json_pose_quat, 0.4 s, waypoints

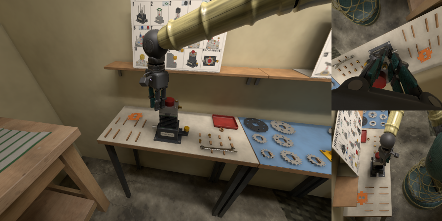R 602 46 220, 0 1 -100, 77 64 1, 19. Camera 139 2 509, 82 2 -57, 2 -100 0
{"arm": {"position": [0.602, 0.046, 0.220], "rotation": [0.000, 0.423, 0.906, 0.005], "gripper": 0.019}}

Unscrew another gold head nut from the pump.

{"arm": {"position": [0.619, 0.052, 0.220], "rotation": [-0.002, 0.752, 0.660, 0.003]}}
